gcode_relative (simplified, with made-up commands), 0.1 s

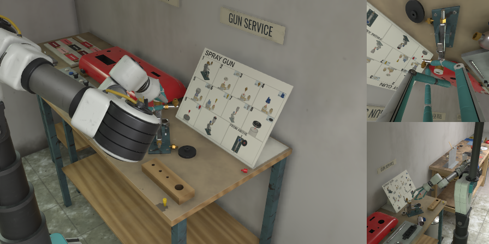R 525 -159 164, 63 31 -71, -35 93 10, 43, tips 0 54 154, 13 8 200, -13 7 199. Base. Camera -129 -1076 814, 53 65 -54, 78 -63 0

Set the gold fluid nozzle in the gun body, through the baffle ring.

G91 G1 X-1.2 Y-3.6 Z-4.7 A3.6 B5.8 C-8.5 S42.9
